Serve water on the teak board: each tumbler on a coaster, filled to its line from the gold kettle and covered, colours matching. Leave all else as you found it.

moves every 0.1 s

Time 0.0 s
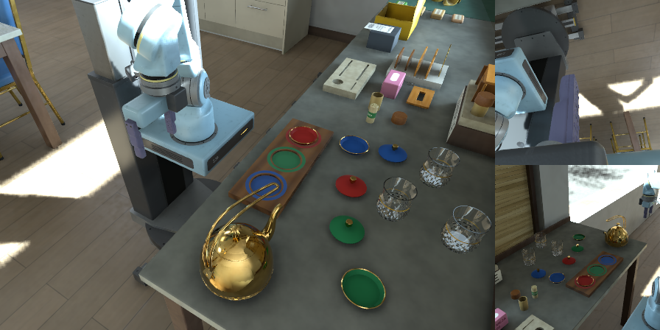C543 R464600381500600500448500415072e453539461

R500500500500500500460
R504497499499499500460
R511493496498498501460
R523495492496496501460
R537503487495494501471
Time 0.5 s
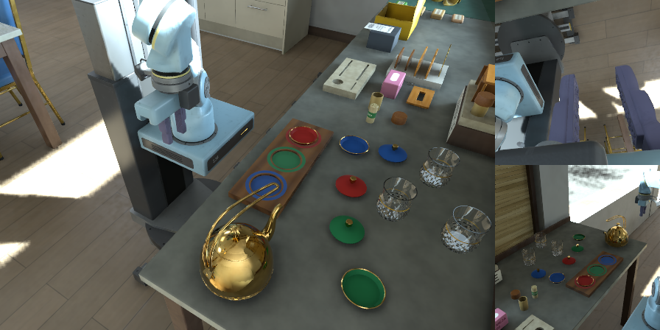C543 R471598378499600496452496413022e455539460

R546509484494494502500
R550513483493493502500
R551514483493493502500
R550513483493494502500
R551513483493493501500
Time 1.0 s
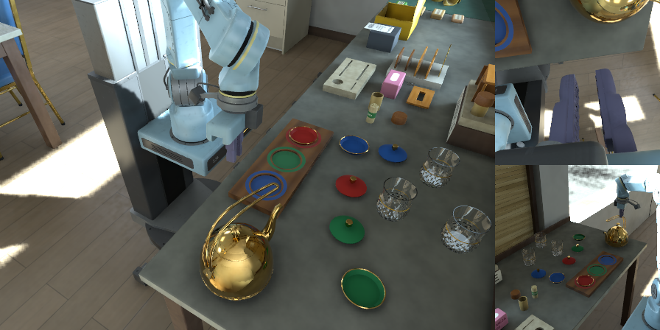C543 R499605369496598483464483408015e462543451

R551513484493493501500
R550514483493494502500
R551514483493493502500
R551513483493493501500
R551513483493493501500e526520477
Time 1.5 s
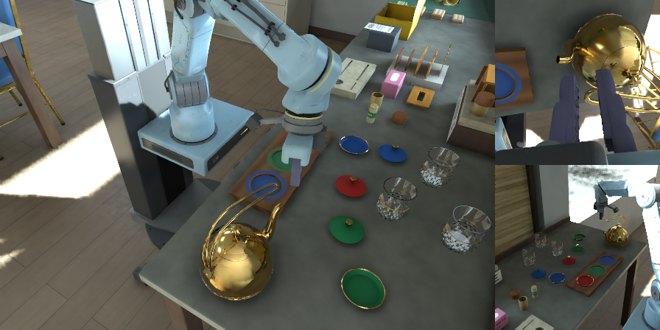C543 R528613360497595470476470408015e476551439

R551514482493493502500
R550515482493493502500
R546522485493493501500
R538532486492493501500
R529542489492493502500
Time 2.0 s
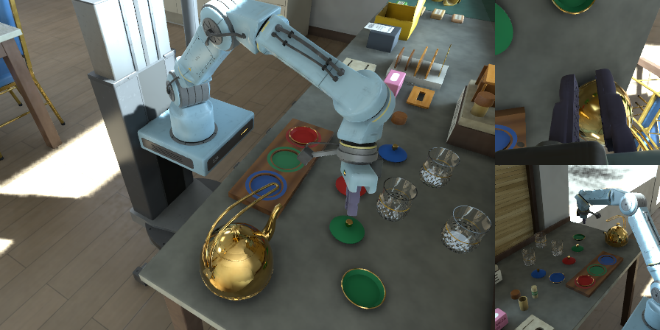C543 R552626352499590457490457410015e493564429

R521550492493493502500
R513550494493493502500
R511549495493493501500
R509540497495495501500
R505528498497497501500
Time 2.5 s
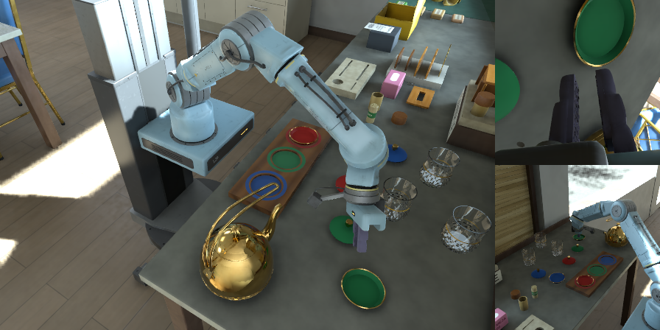C543 R560650350501585447502447415015e502573425

R503515499498498500500e503506496
R501505499499499500500e499502497
hold
hold
R499501499
R499505496
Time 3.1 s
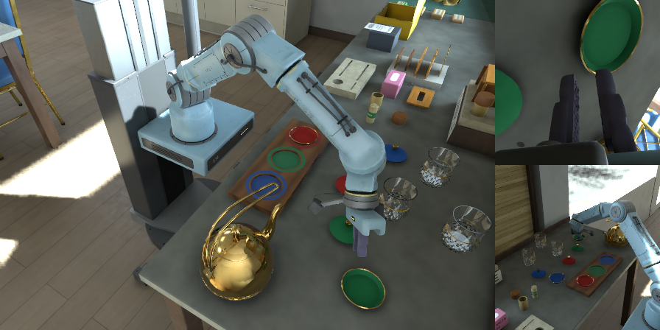C543 R560653349502584446503446416015e503575424

R500511493
R500515490
R500516488
R500513490
R500509494
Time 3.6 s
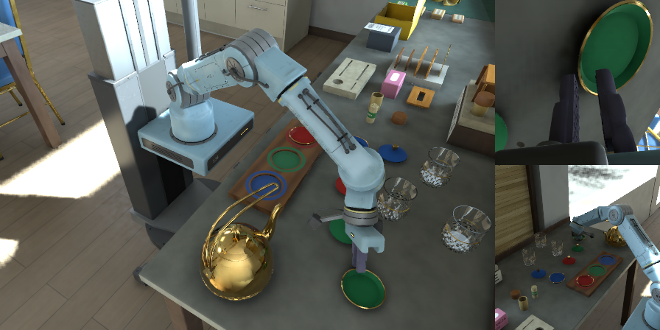C543 R560660344502584446503446416015e504581420

R500503497
hold
R500500500
R500500500500500500485
hold
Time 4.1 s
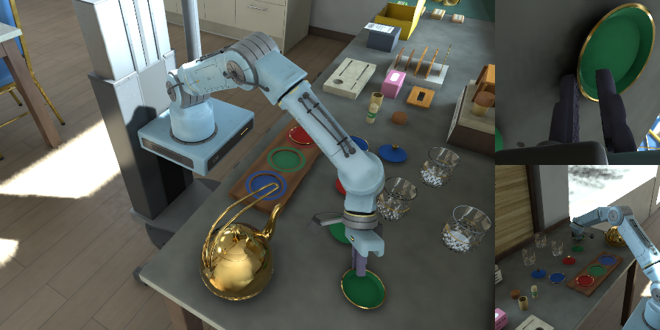C543 R560661343502584446503446416014e505581420

hold
hold
hold
hold
R500499501
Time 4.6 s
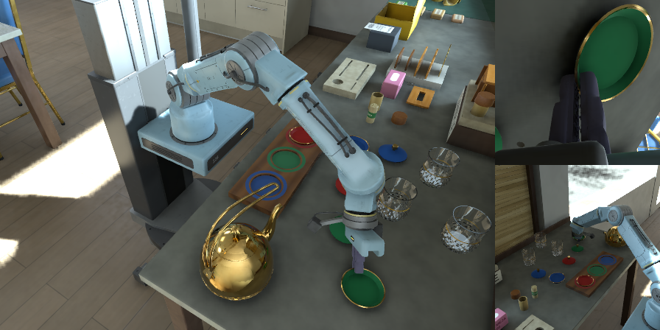C543 R560661343502584446503446416003e505581420

R500492501500501500500
R499481503500502500500
R497468512500507500500
R494462523500511500500
R492466536500513500500
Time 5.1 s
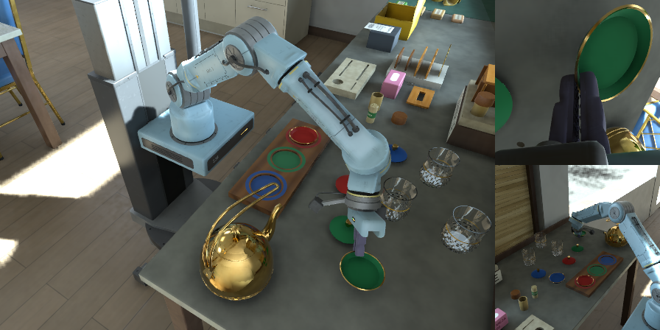C543 R559649349497584446495446416003e504574426

R489476547500514500500
R488483553500515500500
R487487554500514501500e495474532
R487490555501514501500
R487490556501513500500
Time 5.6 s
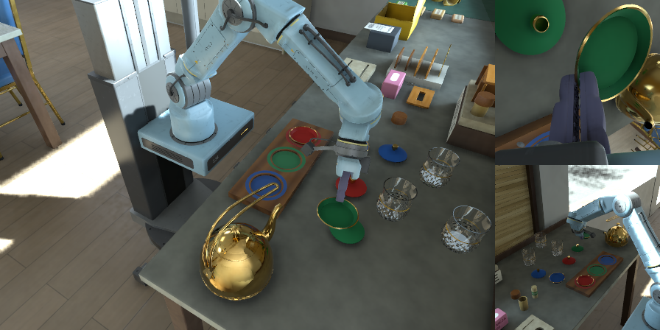C543 R552639376483584449473446420003e501558444

R487490556500513500500
R487489555500514501500
R487489555501514501500
R487490556501513501500
R487490556500513500500
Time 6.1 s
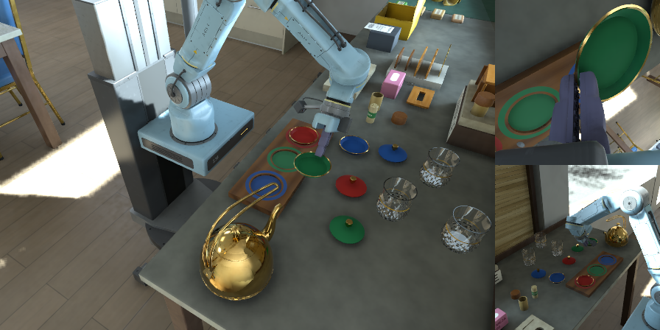C543 R544633407471584455454446429003e496548461

R488494555500514500500
R489508551501516501500
R491525544501517501500
R493540531501515500500
R495545519500512500500
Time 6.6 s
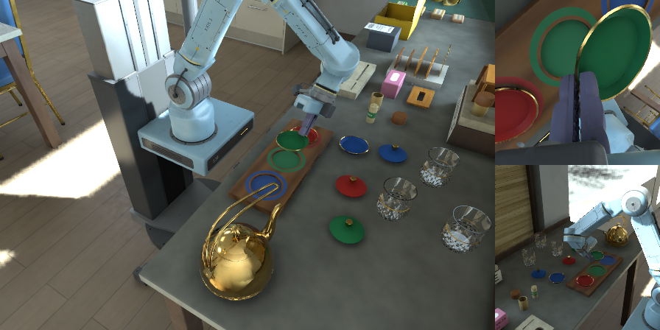C543 R538641431460585465436447445003e498547468

R498537510500509500500
R499523506500506500500
R499511504
hold
hold
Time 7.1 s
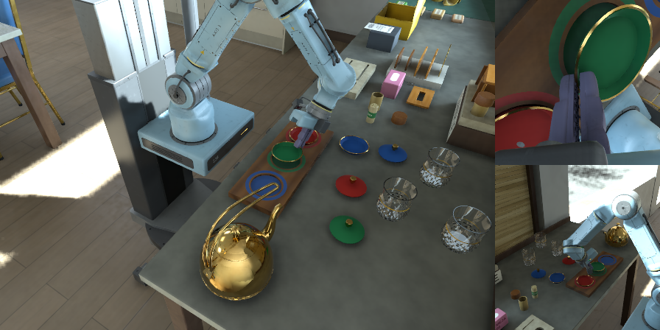C543 R538653435457584468431446451003e505551465

hold
R500505499500500501500e502503494
R500510498
R500511498
R500508500500500500510
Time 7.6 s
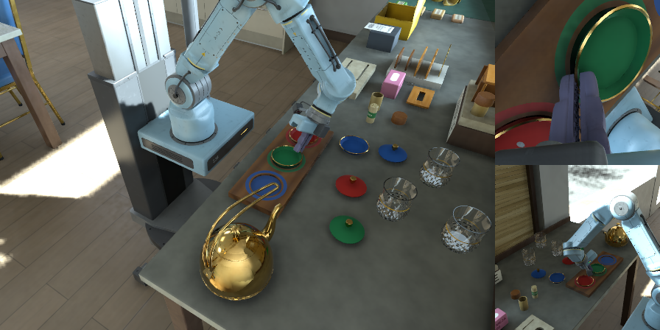C543 R537657434456584469431446451003e507553463

R500505500499500500506
R500502500
R500502500500500500500
R501501500
R504496502
